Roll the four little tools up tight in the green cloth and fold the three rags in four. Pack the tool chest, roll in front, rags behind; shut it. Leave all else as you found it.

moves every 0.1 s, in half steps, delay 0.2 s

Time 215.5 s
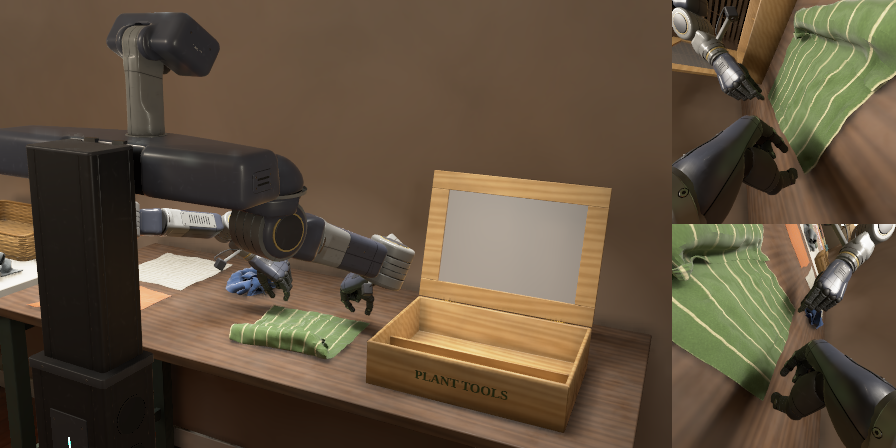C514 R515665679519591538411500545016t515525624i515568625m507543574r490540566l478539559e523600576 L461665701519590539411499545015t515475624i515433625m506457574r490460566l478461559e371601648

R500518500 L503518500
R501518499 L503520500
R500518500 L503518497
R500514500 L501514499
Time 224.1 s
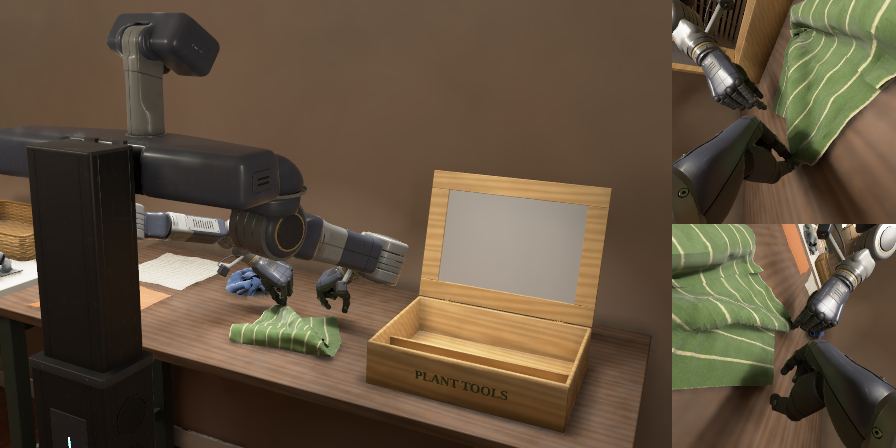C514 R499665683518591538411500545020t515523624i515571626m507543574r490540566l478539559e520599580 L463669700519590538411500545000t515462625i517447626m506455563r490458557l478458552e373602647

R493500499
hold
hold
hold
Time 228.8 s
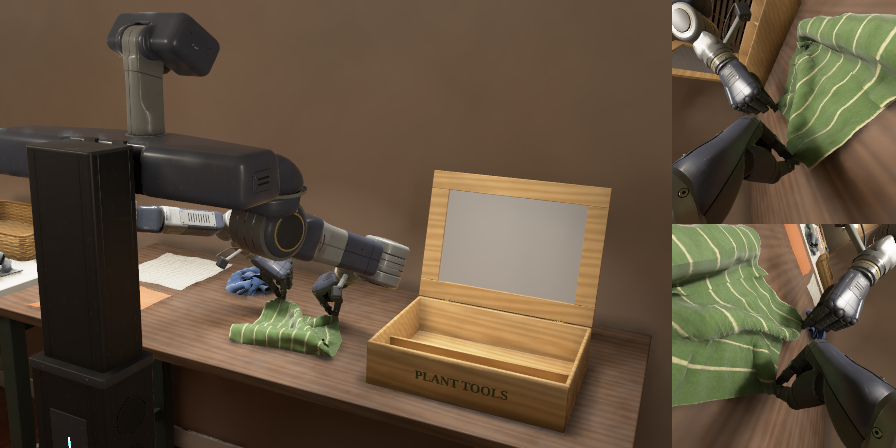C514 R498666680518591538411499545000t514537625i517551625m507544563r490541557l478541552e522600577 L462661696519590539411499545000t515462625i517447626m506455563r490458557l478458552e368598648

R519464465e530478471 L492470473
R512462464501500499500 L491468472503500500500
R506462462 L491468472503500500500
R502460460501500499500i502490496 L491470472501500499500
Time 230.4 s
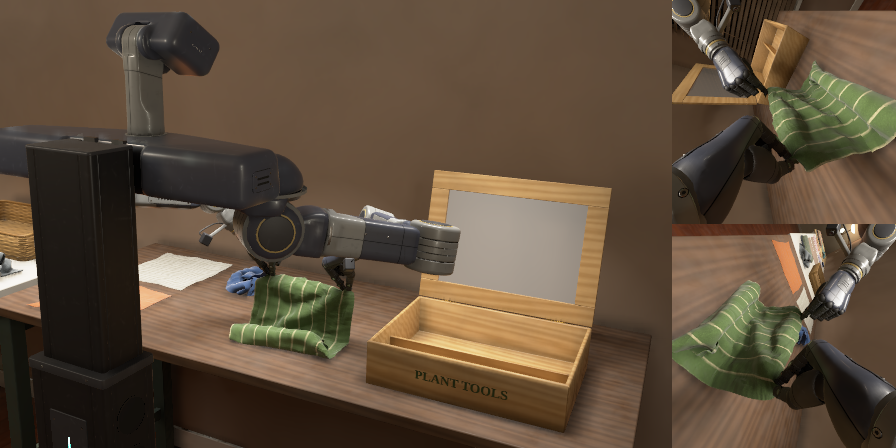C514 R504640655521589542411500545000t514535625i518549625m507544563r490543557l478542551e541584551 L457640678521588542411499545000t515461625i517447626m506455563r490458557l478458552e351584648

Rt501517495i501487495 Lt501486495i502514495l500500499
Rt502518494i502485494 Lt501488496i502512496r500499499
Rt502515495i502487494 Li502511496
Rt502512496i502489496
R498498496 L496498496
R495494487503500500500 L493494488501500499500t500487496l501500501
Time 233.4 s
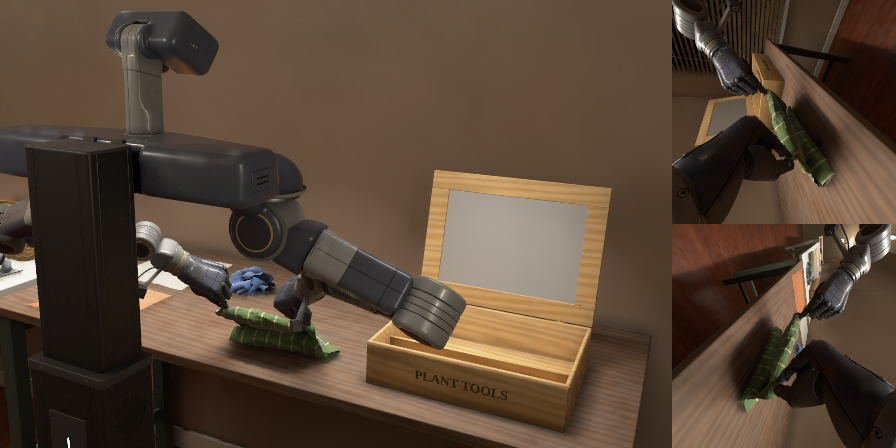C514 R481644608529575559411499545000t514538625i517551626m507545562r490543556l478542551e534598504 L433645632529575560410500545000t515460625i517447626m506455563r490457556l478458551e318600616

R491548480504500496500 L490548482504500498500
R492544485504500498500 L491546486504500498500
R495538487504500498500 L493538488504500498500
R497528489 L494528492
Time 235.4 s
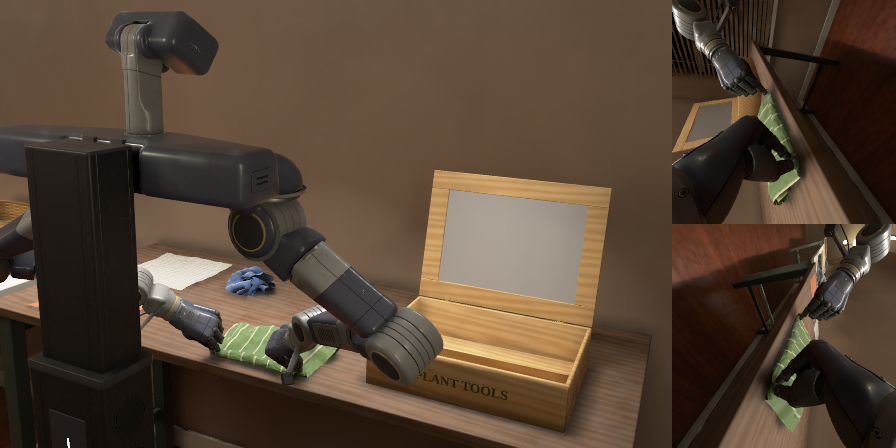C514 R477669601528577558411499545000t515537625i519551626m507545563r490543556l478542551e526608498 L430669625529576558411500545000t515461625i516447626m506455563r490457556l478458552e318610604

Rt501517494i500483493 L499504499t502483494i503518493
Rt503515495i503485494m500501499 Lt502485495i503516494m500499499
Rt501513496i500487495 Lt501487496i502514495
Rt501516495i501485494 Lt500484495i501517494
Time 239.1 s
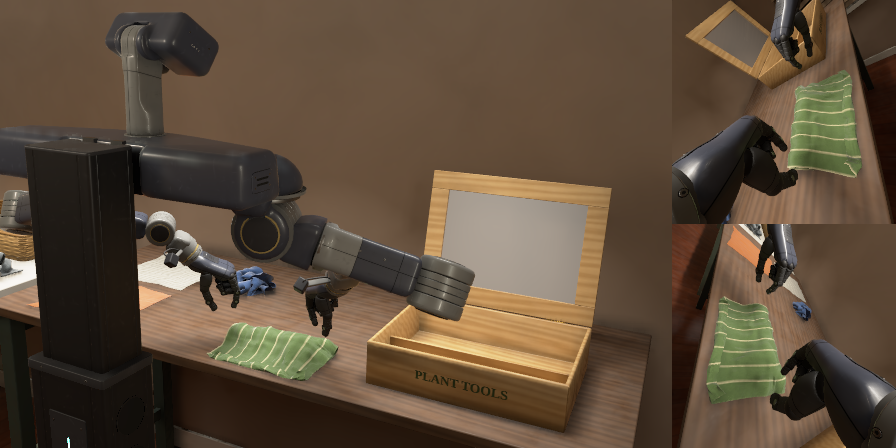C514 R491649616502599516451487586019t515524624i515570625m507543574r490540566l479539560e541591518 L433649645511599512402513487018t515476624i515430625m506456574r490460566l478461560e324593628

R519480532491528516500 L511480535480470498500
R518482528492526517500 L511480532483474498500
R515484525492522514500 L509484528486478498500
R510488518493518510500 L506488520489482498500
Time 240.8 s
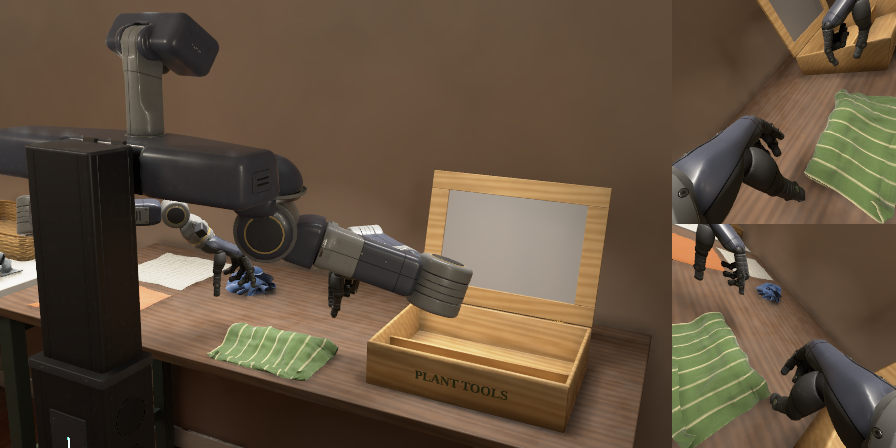C514 R498643627485599507485491599019t515524624i515570625m507543574r490540566l479539560e542593526 L437643657514599493412509453077t515504625i518401626m503422623r488440616l478452598e330595633

Lr500488497l499483494
Li501499500l500494497
Ri500500501m499500501 Ll500497498
Rt500494501i500508502m499500507r500499502 Ll500498499
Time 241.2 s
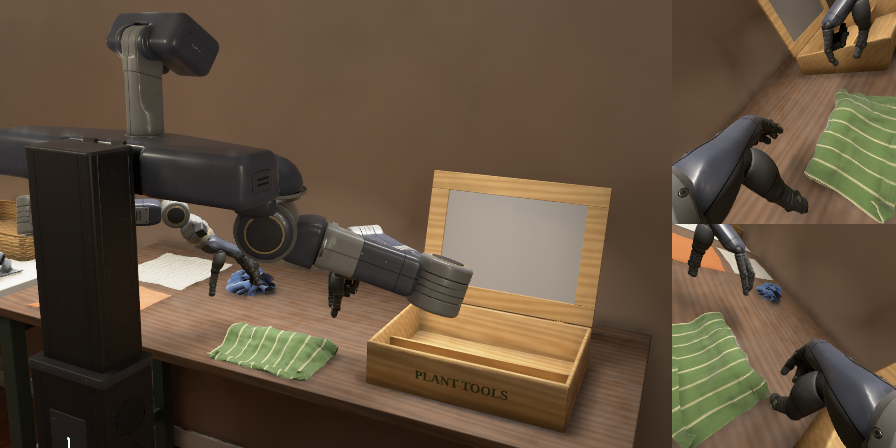C514 R498643627485599507485491599019t515524624i515570625m507543574r490540566l479539560e542593526 L437643657514599493412509453096t515512623i520394624m504394626r488397622l472398603e330595633

Rt500482502i502520502m498510530r500498518l501496509 Ll500499500
Rt500472500i503528499m498538547r497519546l500505534 Ll500499500
Rt500471498i503522498m498560541r496548552l495535547
Ri504515497m499553520r496561535l490564532
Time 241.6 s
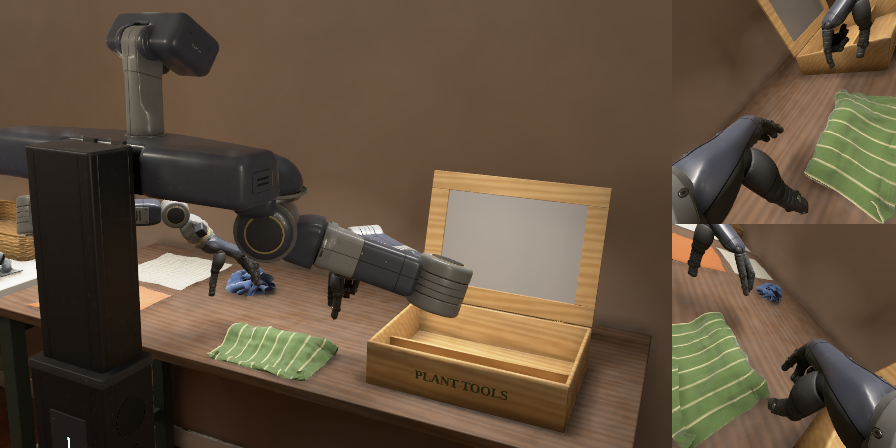C514 R498643627485599507485491599039t515512626i516585628m505546594r491538578l480536565e542593526 L437643657514599493412509453096t515512623i521394624m504394626r487394621l471396602e330595633

Rt500490498i503508498m500524503r500548510l494557509
Rm500509499r501522499
Rr501510498l501509496
Rl500503498
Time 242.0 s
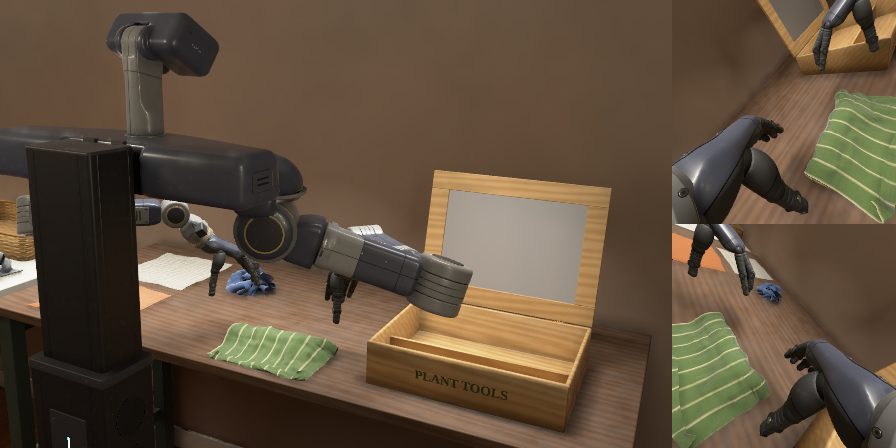C514 R498643627485599507485491599096t515489623i520604625m504603626r486596624l472592607e542593526 L437643657514599493412509453096t515512623i521394624m504394626r487394621l471395602e330595633

R499500499500502500500t500505501i500491501m500494500r500497499l499500500 L500500497500498500500t500489502i500509502m500505500r500506500l501504502
R493504499500508503500t500512501i500486501m500488500r500489500l500493504 L505504494499492499500i500514502m500512500r500513500l501509505
R486508500499514507500t500508501i500493501m500488500r500489500 L511508491494486497500i500507501r500513500e509512503
R480512503497520509500t500506500i500495500m500495500r500495500l501496502 L518510487491480495500t500495500i500503500m500504500r500506500l500506503
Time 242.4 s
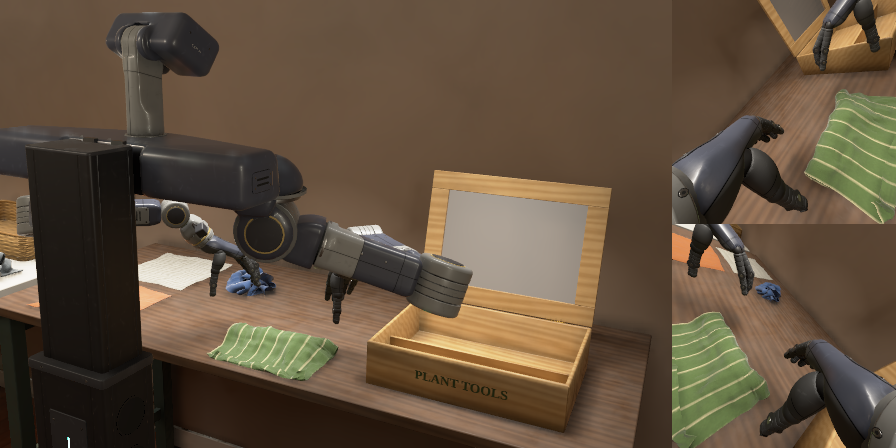C514 R498643627485599507487491599096t515491624i521600625m504602625r487602622l472601603e542593526 L437643657514599493413509452094t515507624i521399625m504396626r487397621l472398603e330595633

R475516506498526511500t500502500r500496500l500497501 L524514484490474493500t500496500i500502500m500504500r500502500
R472518507498530514500t500507501i500495500m501500500 L526520481487470493500i500503500r500501500l500502501
R470520505498532514500t500502500i501500500r500498500 L525520479487468493500i500503500
R469520507496534513500t500507500i500497500m500497500 L528518479487466493500t500495500i500501500m500500499
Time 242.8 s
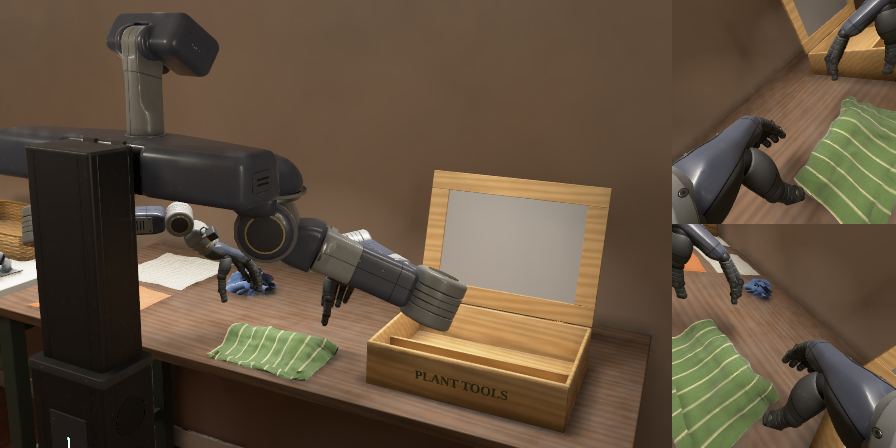C514 R493646628478597508504492600079t515499624i521592625m504594625r487593622l473592608e540599527 L442646654520597488423508437078t515499624i521406626m504406626r487407621l472405607e333601632

R469520507498534514500t500499500i501500500m499500500e469554515 L528520479487466493500t500499500m500501500
R472522507498534514500t500499500m500499500e466552512 L526522481487466493500t500495500i500501500m500502500
R473526505496532513500i500501500e462552511 L522526482487468493500t500502500m500501501
R476532505497524509500e463546507 L519532485491476495500
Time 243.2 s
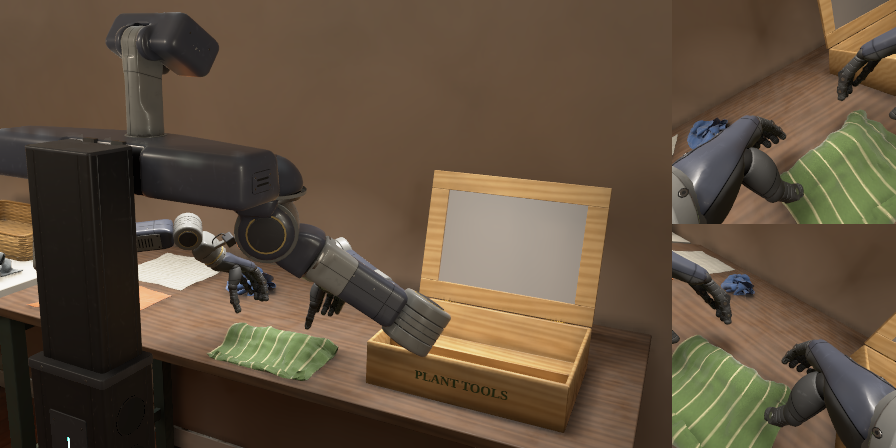C514 R486651630470595513530496595074t515503625i521590625m504593625r487592622l473590609e533611529 L448651649528595484441504419073t515496625i521408626m504408625r487408621l472406607e339614628

R480538503500516506500e469536504 L515538487494484497500m500499500
R486544503500508503500 L512544490i500499500e515522487
R489548503 L510550493e509516487
R492548503 L507546496e505514486
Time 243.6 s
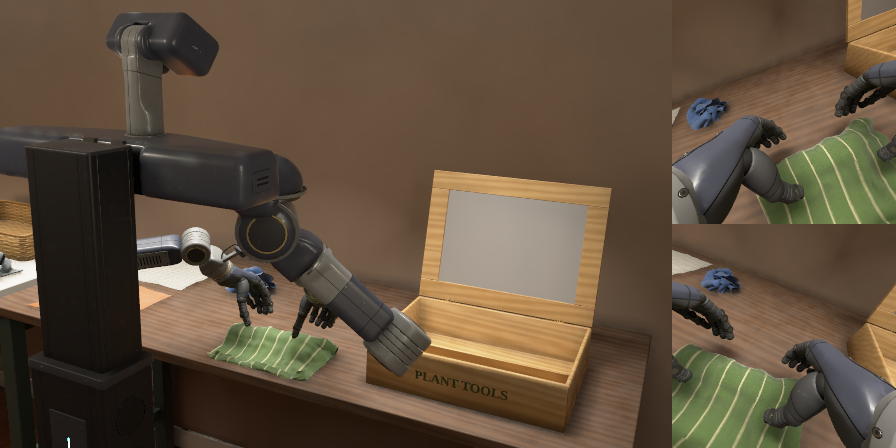C514 R481658632467593517545500589075t515502625i521591625m504592625r487592622l473590609e526621531 L453658647534593483455500411074t515498625i521409626m504408626r487408621l472406608e345623623

R493542502 L504540496e505512486
R496530499 L501530496e504510490
R496518499 L501520496e503506494
R499508499 L501510499
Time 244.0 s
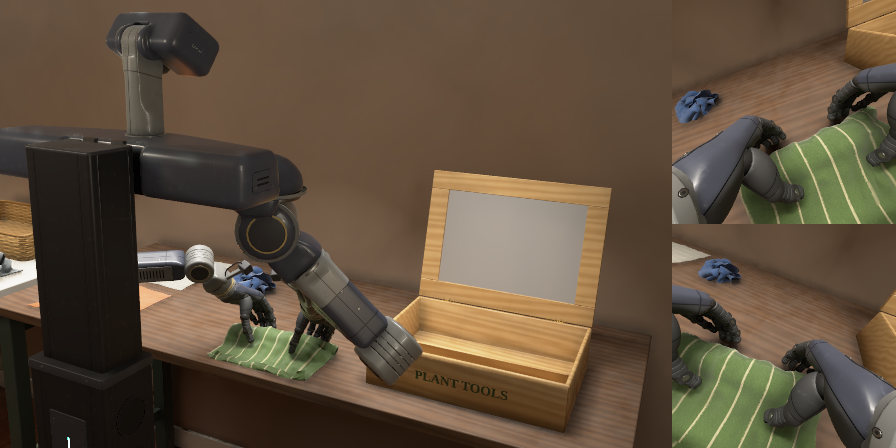C514 R480668633467593517545500589075t515502625i521591625m504592625r487592622l473590609e522625530 L454668646533593483455500411075t515498625i521408626m504408625r487408621l472406608e347626620

R499502499
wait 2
Rt500504500i500495500m500495500r500495500l500496500 Lt500496500i500503500m500505500r500506500l500504502
Rt500511500i500488500m500488500r500488500l500489500 Lt500489500i500510500m500512500r500513500l500511502
Rt500511500i500488500m500488500r500488500 Lt500489500m500512500r500512500l500511501
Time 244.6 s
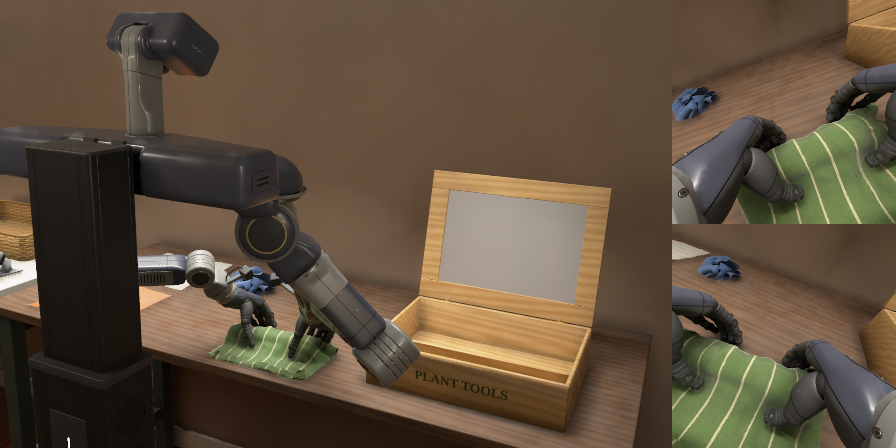C514 R480670633467593517545500589075t515502625i521591625m504592625r487592622l473590609e521626530 L455670646533593483455500411075t515498625i521408626m504408625r487408621l472406608e347627619

Rt500510500i500488500m500488500r500488500l499494499 Lt500490500i500509500m500512500r500512500l500512500
Rt500510500i500495500m500490500r500495500 Lt500490500i500510500r500505500l500509500
Rt500509500i500495500m500495500r500495500l500496500 Lt500492500i500510500m500505500r500505500l500505500
Rt500503500i500496500m500496500r500496500 Lt500498500i500506500m500504500r500504500l500503500
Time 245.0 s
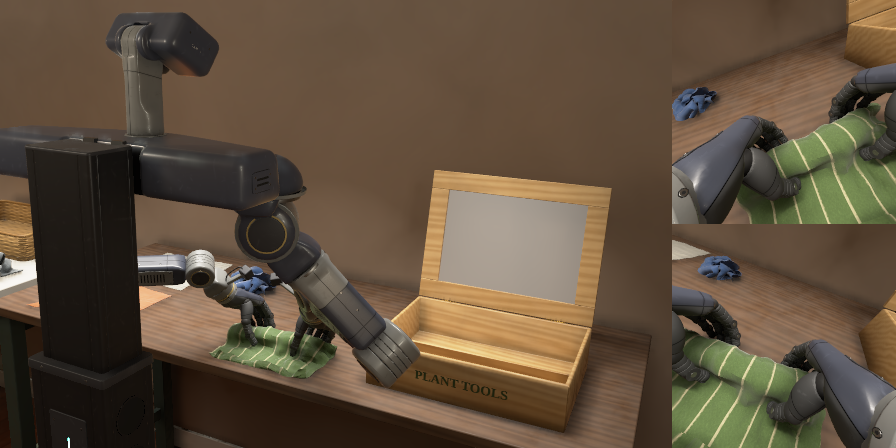C514 R480670633467593517545500589051t515513625i521578625m504579625r487579622l473579609e521626530 L455670646533593483455500411052t515487625i521418626m504421626r487421621l472419609e347627619

Ri500499500m500499500r500495500l500496500 Lm500501500r500504500l500502500
Rt500504499i500497500m500497500r500492500l500494500 Lt500495499i500504499m500503499r500507500l500506500
Rt500510498i500495499m500496499l500494500 Lt501489498i500507498m500504499r500506500l500506500
Rt501513498i500493499m500495499 Lt501486497i500508498m500504499
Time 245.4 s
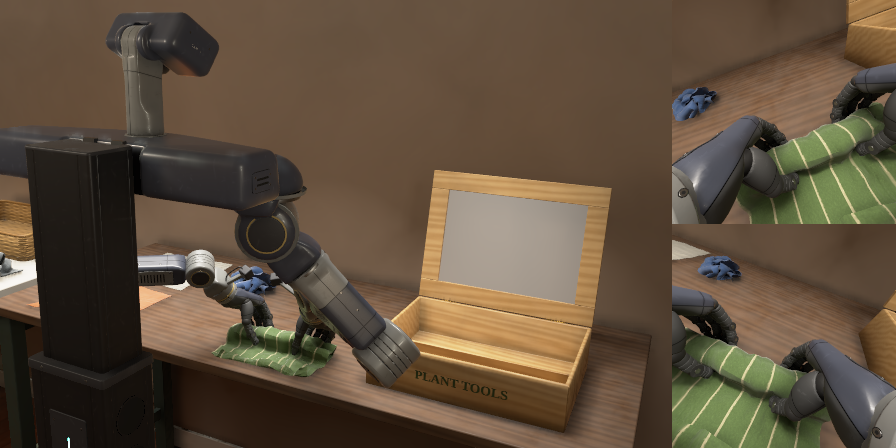C514 R480670633467593517545500589039t515519625i521573625m504573625r487573622l473575609e521626530 L455670646533593483455500411040t515482625i521427626m504426626r487427621l472425609e347627619

Rt500509498r500497500l500497500 Lt501489498m500503499r500504500l500503500
Rt500502500m500497500r500497500l500497500 Lt500495499i500504500m500502500r500504500
Rt500499500r500496500l500497500 Lt500498500i500502500m500501500l500502500
Rt500498501i500499500l500497500 Lt500499500
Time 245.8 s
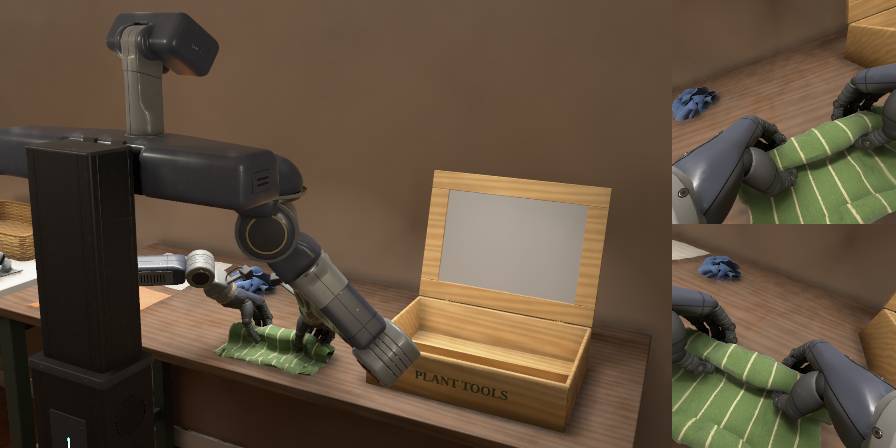C514 R480670633467593517545500589024t516529623i521568625m504568625r487567622l473569609e521626530 L455670646533593483455500411029t516475623i521432625m504430625r487432622l472431609e347627619

Lm500501500r500504499l500502500
Rt500499500r500498500 Lt499499500i500501500
Rl500499500 Lt499499500
Rt500499500r500498499l500499500 Lt499499500
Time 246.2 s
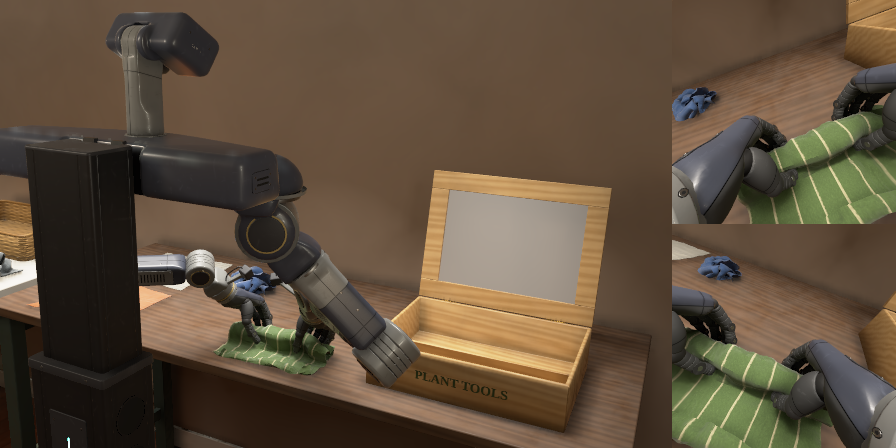C514 R480670633467593517545500589026t515527624i521567625m504567625r487564622l472565609e521626530 L455670646533593483455500411030t516476624i521433625m504430625r487433622l472433609e347627619

hold
Lt500499500
Rr500499500
hold
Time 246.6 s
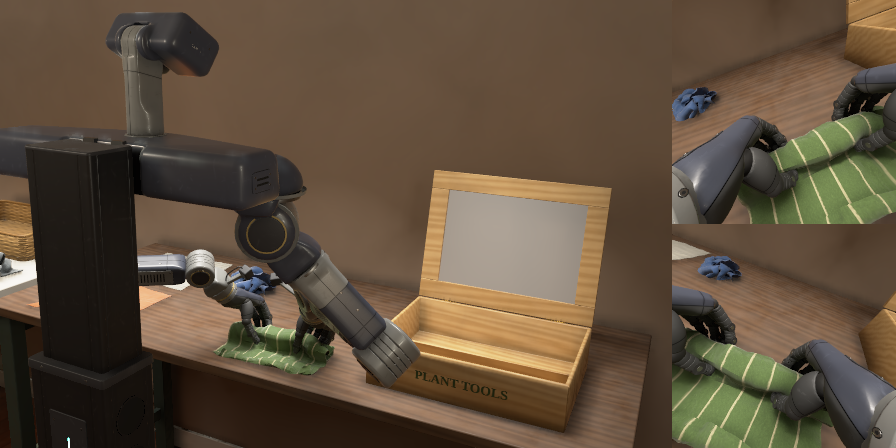C514 R480670633467593517545500589027t515526624i521567625m504567625r487563622l472564609e521626530 L455670646533593483455500411030t515477624i521433625m504431625r487434622l472434609e347627619

Lt499499500l500501500
hold
hold
hold
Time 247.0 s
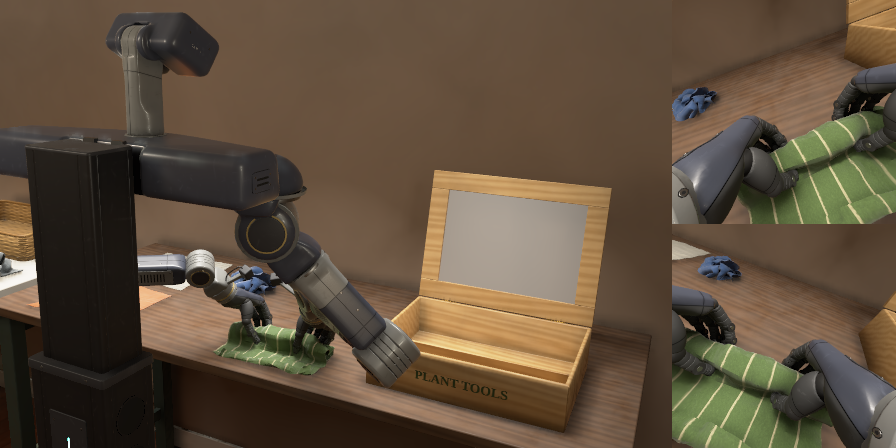C514 R480670633467593517545500589027t515525624i521567625m504567625r487563622l472564609e521626530 L455670646533593483455500411030t516478624i521433625m504431625r487435622l472434609e347627619

hold
hold
L499502499
hold
hold
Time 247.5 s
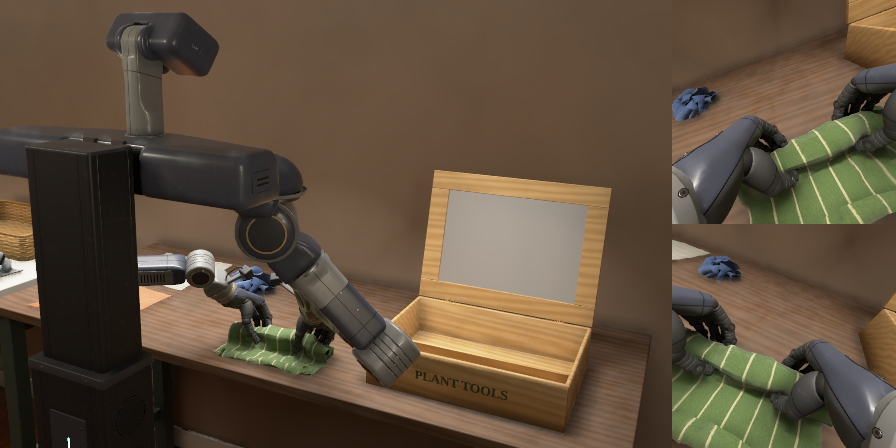C514 R480670633467593517545500589027t515525624i521567625m504567625r487563622l472564609e521626530 L455670646533593483455500411030t516478624i521433625m504431625r487435622l472435609e347627619

hold
R499492499 L500492500
R500482500 L500482500
R501470501 L501470501
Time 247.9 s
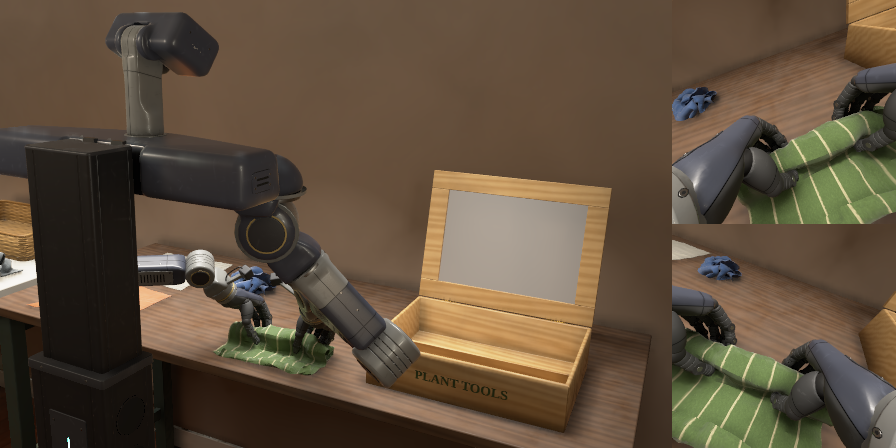C514 R480670633467593517545500589027t515525624i521567625m504567625r487563622l472564609e521626530 L455670646533593483455500411030t516478624i521433625m504431625r487435622l472435609e347627619

R502462504 L503462503
R503460508 L504460507
R506460514499500501500 L506460514
R511464521496500502500 L509464522496500502500e515476536
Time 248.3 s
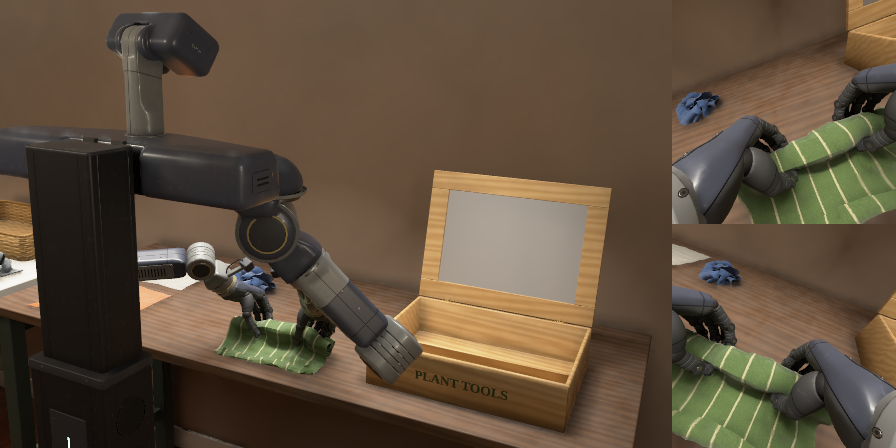C514 R480665633467593517545500589027t515525624i521567625m504567625r487563622l472564609e523625531 L455665646533593483455500411031t515478624i521433625m504431625r487436622l472435609e348626621

R514470526494500503500 L512470528493498502500e520472543
R517474532494500503500 L515472531494498503500e523472540
R517472532494500503500 L515472533494500503500
R517472532494500503500 L515472533494500503500
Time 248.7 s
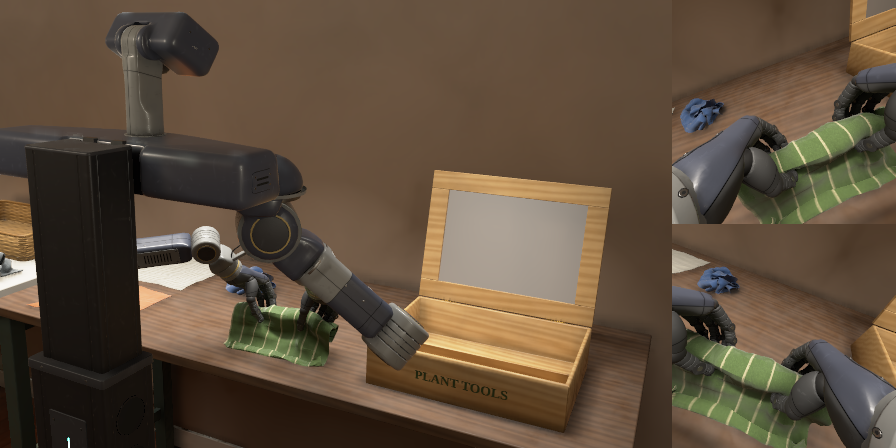C514 R482658637466593515545502589027t515525624i521567625m504567625r487562622l472564609e526621538 L457658650533593481455498411031t515478624i521433625m504431625r487436622l472435609e351622628

R517474532494500503500 L515472533494500503500
R517474535494502503500e513468542 L515472533494500503500
R517472535494502503500 L515472533493500502500
R517472532494500503500 L515474533493500502500
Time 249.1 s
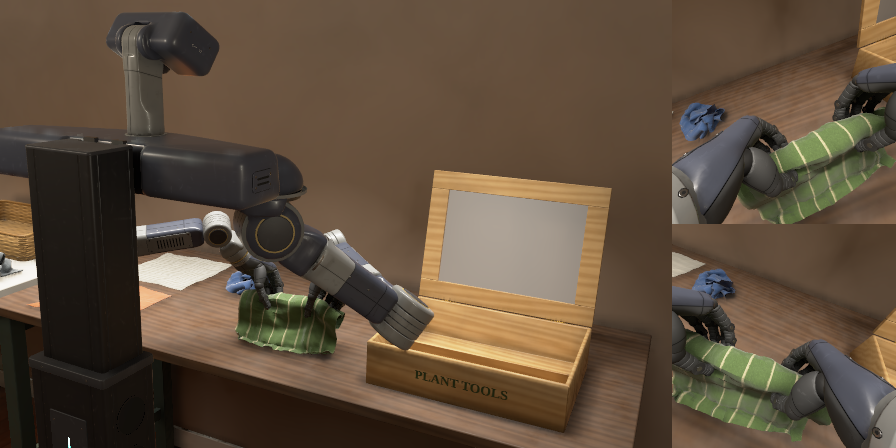C514 R486652645463592510545508589027t515525624i521567625m504567625r487562622l472564609e529615547 L461652658530592477456492411031t515478624i521433625m504431625r487436622l472435609e356616635

R515474531494500503500 L517474532494500503500
R514476529494500503500 L515474528494500503500
R512478525494500503500 L512478525496500502500
R509484517 L508484518497500503500
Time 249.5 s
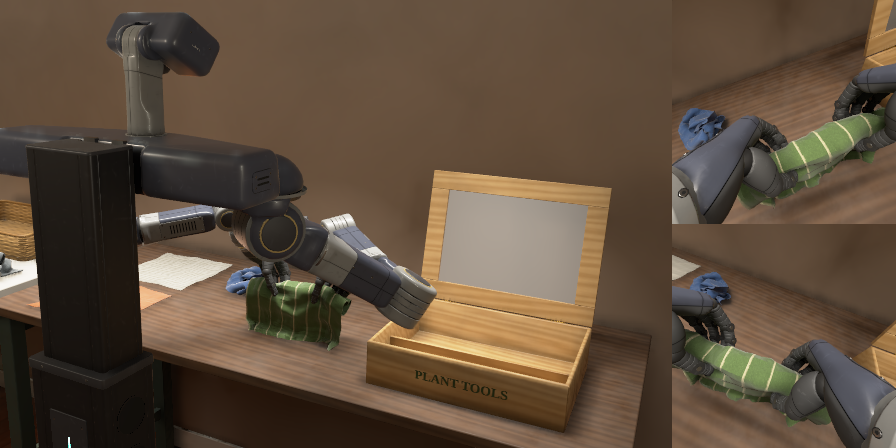C514 R490646653461592506545514588027t515525624i521567625m504567625r487562622l472564609e531609555 L465646666528592472455486412031t515478624i521433625m504431625r487436622l472435609e362610641

R506488511 L505488513
R502494504500500500500 Le506488508
R500496500
hold
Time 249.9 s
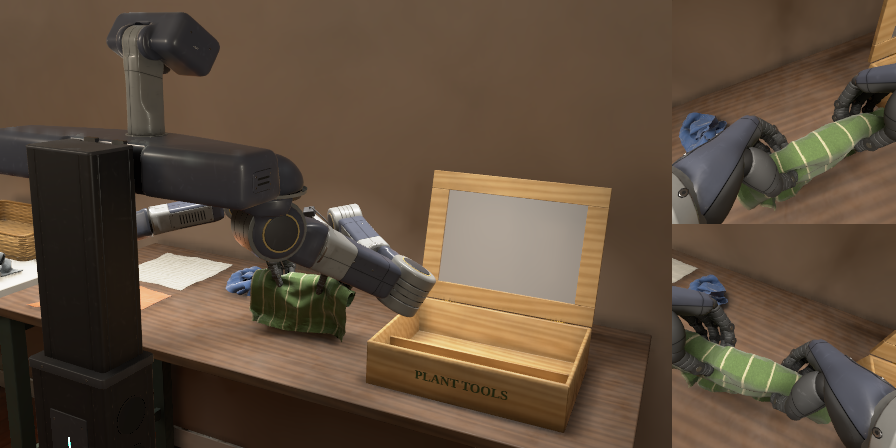C514 R492643657459591503545517588027t515525624i521567625m504567625r487562622l472564609e531605559 L467643670526591469456483412031t515478624i521433625m504431625r487436622l472435609e366606644

hold
hold
hold
hold
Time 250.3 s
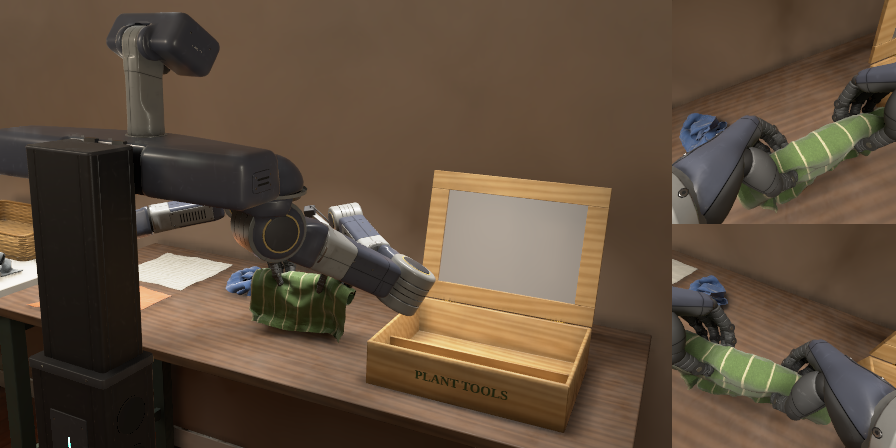C514 R492642658459591503544517588027t515525624i521567625m504567625r487562622l472564609e531605560 L467643671526592469456483412031t515478624i521433625m504431625r487436622l472435609e365606645

hold
hold
R499506499497500500500 L499504499497500500500
R499512499 L499512499
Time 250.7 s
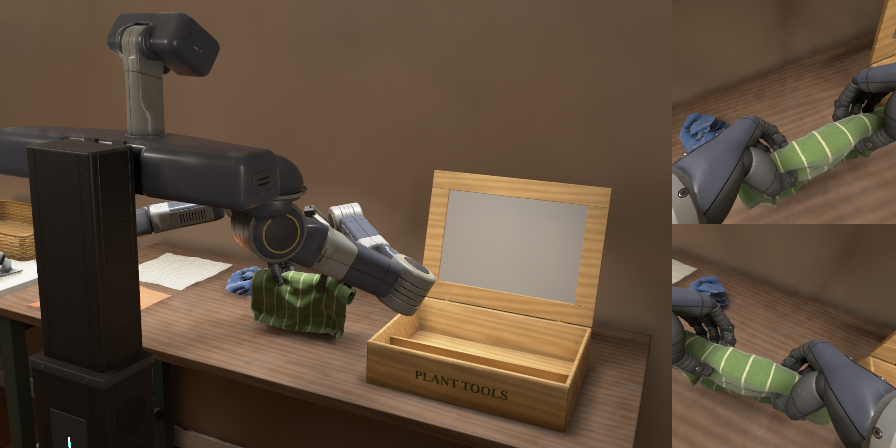C514 R492642658459591503544517588027t515525624i521567625m504567625r487562622l472564609e531605560 L467643671526592469456483412031t515478624i521433625m504431625r487436622l472435609e365606645

R500520497496500502500 L499520499496500502500
R498524496496500502500e499502501 L498524496
R495526490494500503500 L495524490494498503500
R492524485493500504500 L492524485493498504500
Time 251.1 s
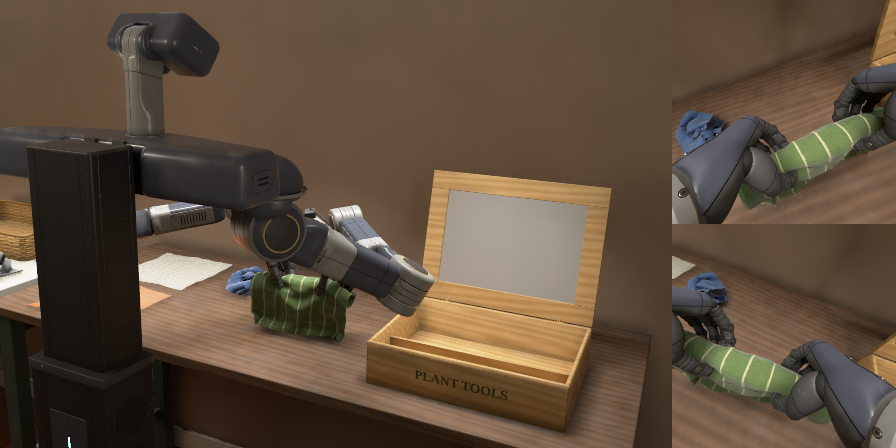C514 R492645658459591501544519588027t515525624i521567625m504567625r487562622l472564609e530606560 L467645671526591467456481412031t515478624i521433625m504431625r487436622l472435609e366607644

R489520479493500504500 L489522479492500506500
R488518475492500503500 L488518475490500505500
R486518474490500505500 L486516474492500503500
R486518474490500505500 L486518474492500503500
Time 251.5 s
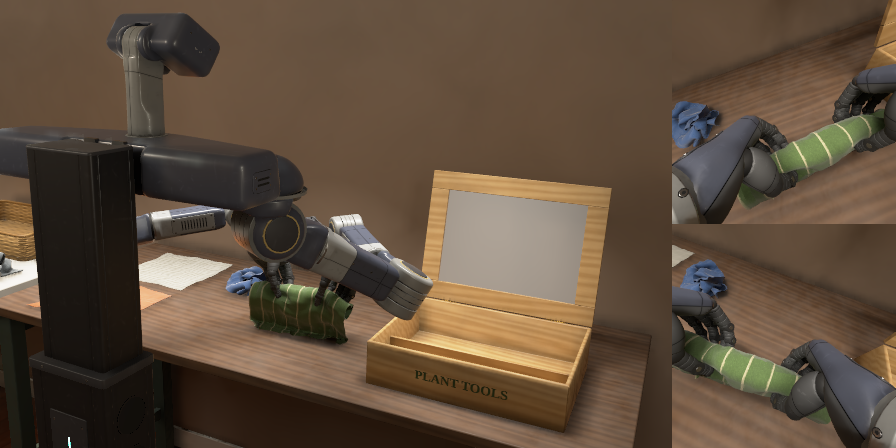C514 R491650655456590497544524587027t515525624i521567625m504567625r487562622l472564609e530608559 L466650668524590464457476413031t515478624i521433625m504431625r487436622l472435609e366609643

R486518474492500503500 L488518475490500505500e497502497
R486518474490500505500 L488518475490500505500
R488518472490500505500 L488516475492500506500
R488518472490500505500 L488518472492500506500
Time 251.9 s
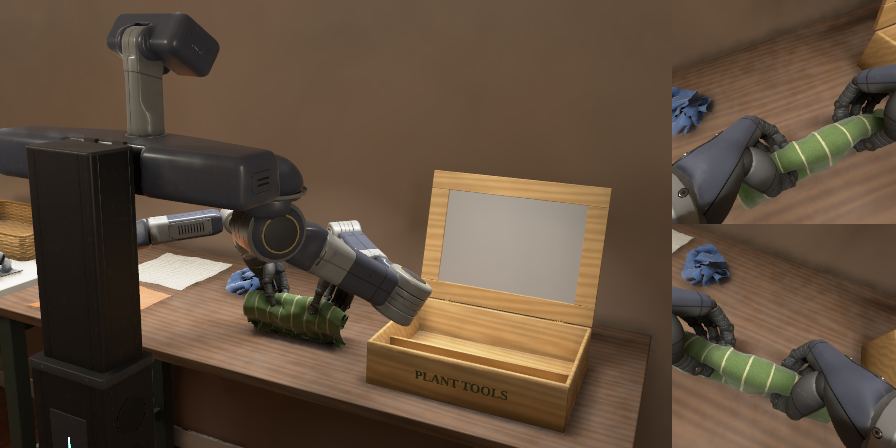C514 R488655649453588491543532585027t515525624i521567625m504567625r487562622l472564609e529610558 L463655662521588457458468415031t515478624i521433625m504431625r487436622l472435609e364611641

R488516475490500505500 L486518474490500505500
R488518475490500505500e500504494 L486518474490500505500
R486518474492500503500e501504493 L488518475492500503500
R486518474493500504500e498506493 L486518474492500503500
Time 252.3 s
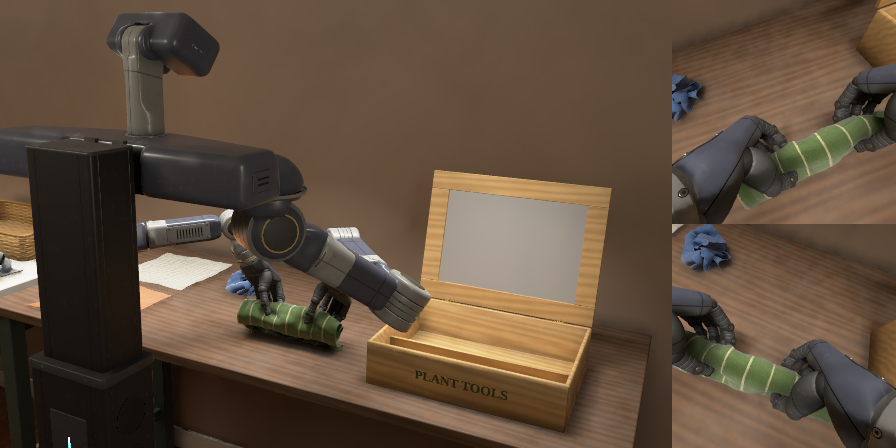C514 R485659644450585484542540582027t515525624i521567625m504567625r487562622l472564609e528612556 L460659657517585451459461418031t515478624i521433625m504431625r487436622l472435609e363613640

R486518474490500505500 L486518474492500506500
R488516475490500505500 L486516474492500506500
R488518475490500505500 L489518473490500505500
R488518472492500503500 L488518475490500505500
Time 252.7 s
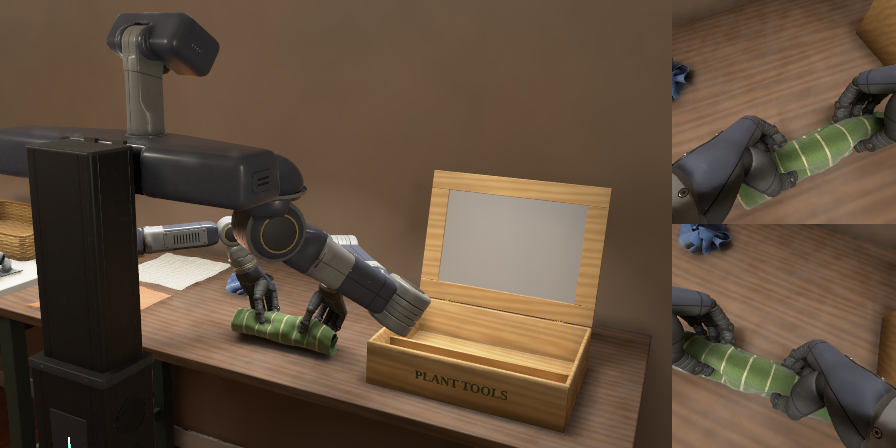C514 R482663638447582479540546579027t515525624i521567625m504567625r487562622l472564609e528613554 L457663651515582445460454420031t515478624i521433625m504431625r487436622l472435609e362615638

R488514475492498503500 L487516476490500505500
R489510479490498505500 L489510479490500505500e500500500
R491508483492500506500 L492506485493500504500e502496504
R494504489494500503500 L494502489494500503500
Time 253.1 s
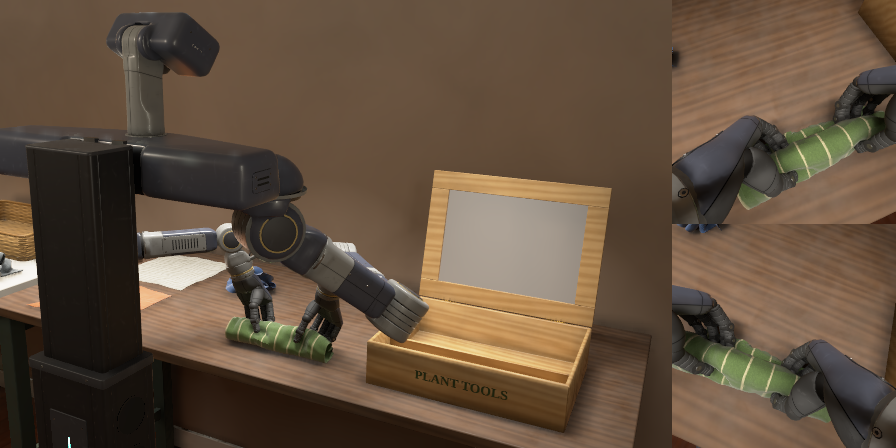C514 R480667633445579474539552576027t515525624i521567625m504567625r487562622l472564609e527615552 L455667646512579440462448424031t515478624i521433625m504431625r487436622l472435609e361617636

R498500493 L497500492
hold
hold
hold
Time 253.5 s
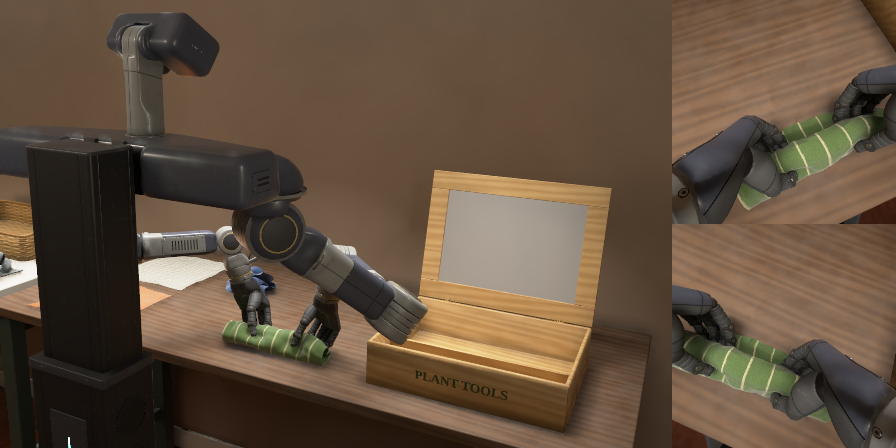C514 R478668630443576469537557573027t515525624i521567625m504567625r487562622l472564609e527616552 L453668643510576436463443427030t515478624i521433625m504431625r487436622l472435609e361617636

R500498500506500497500t500498501i500502501m500502501r500502500l500502501 L500498500506500497500t500501500i500498501m500498501r500499500l500498500
R500496500511500494500t500491501i500510501m500510501r500511501l500508501 L500498500511500494500t500507500i500490501m500491501r500490501l501492501
R500496500514500494500t500483501i500517501m500518501r500520501l498522501 L499496501514500494500t500514500i500482500m500484500r501485501l500479501
R501496501514500494500t500483500i500518500m500518500r500522500l499522499 L500494503514500494500t501515500i500482500m500485500r501481500l500481500
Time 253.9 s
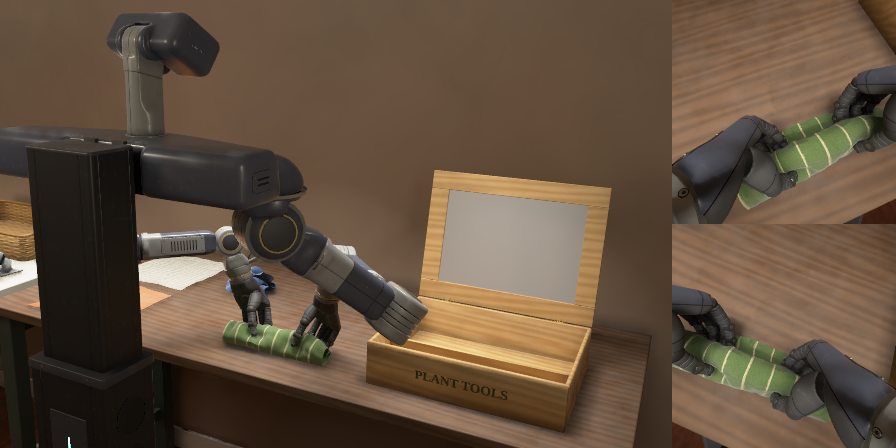C514 R479668630444578471538555575029t515524624i521569626m504568625r487564622l472566610e527616551 L453668643511578438462445425032t514478624i521432626m504430625r487434622l472434609e361618636

R500496503514502494500m500512499l501514498 L501496501514500494500m500489500r500485499l501488498
R500496503514502494500i500505499r500508499l502506498 L500498503514500494500m500495500r500488499l501494498
R500498503514500494500r500509499e502502486 L500498503514500494500r500490499
R503498503514500494500r500507499 L500498503515500492500r500491499
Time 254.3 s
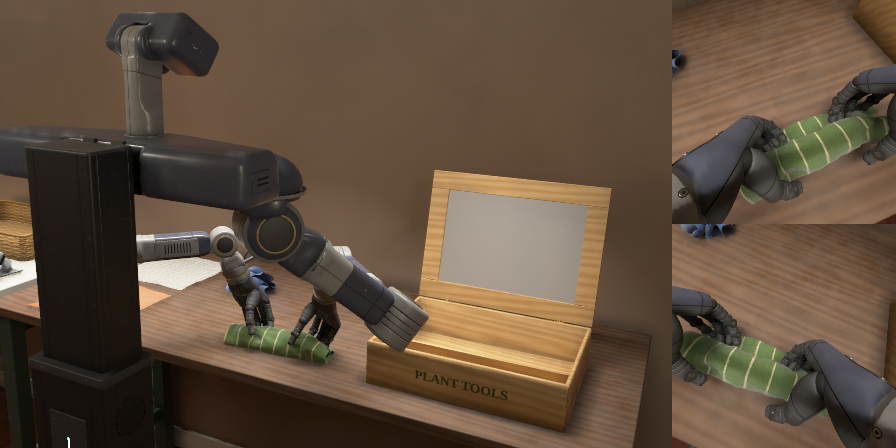C514 R479667631448583480541545580066t515507625i521588626m504587625r488584622l472586610e527618548 L454667644515583446460456420066t515494624i521413626m504413626r488417622l473415610e358619634

R503496503515500492500r500505500 L501496501515500492500
R501496501515500492500r500501500 L501496501512500493500r499496500
R499494501514500494500r500499500 L501496501512500493500r500502501e490502493
R499496501512500493500r500498500 L500496500514500494500r500504501
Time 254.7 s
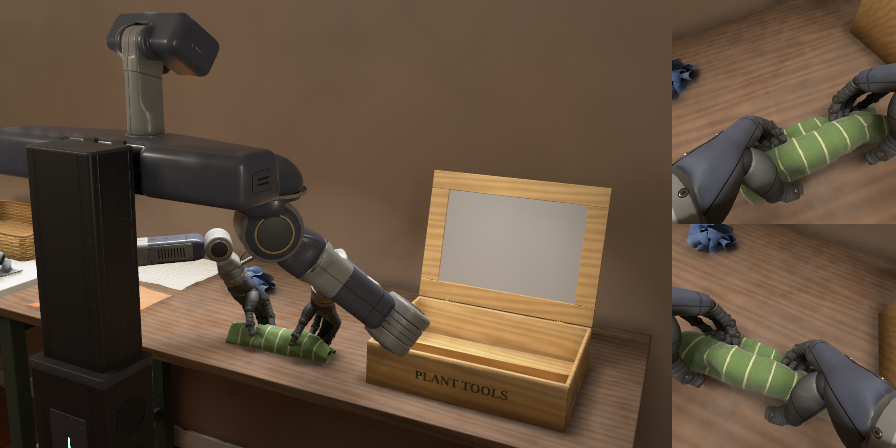C514 R480667633452587490543533584068t515506625i521588625m504588625r488591621l473589609e527619544 L454667646520588456458467416067t515495624i521412626m504412625r488407621l473411609e355620631

R500496500512500493500r500498500 L499494501514500494500
R500496500514500494500 L501494501514500494500
R500496500514500494500 L501496501515500492500r500501500
R501496501514500494500 L501496499514500494500
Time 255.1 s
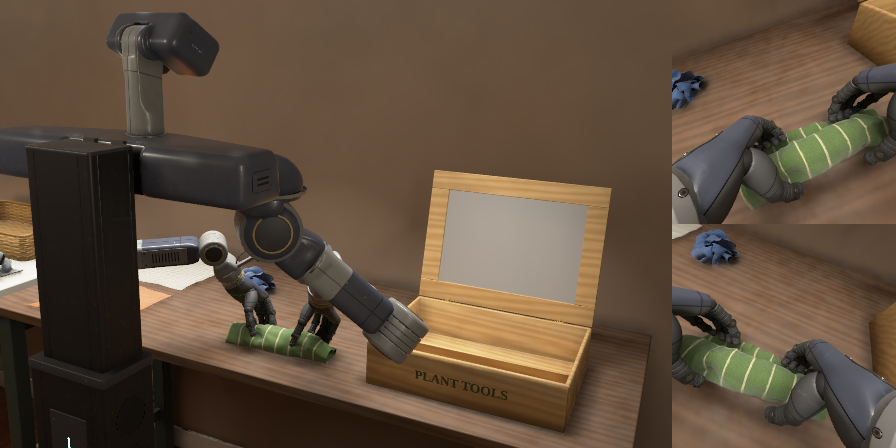C514 R480666633457590497544524586068t515506625i521588625m504588625r488590621l473589609e526620541 L455666646524590463457476413068t515495624i521412626m504412625r488410622l473411609e353622629

R500496500510500495500 L499496499508500497500
hold
hold
hold
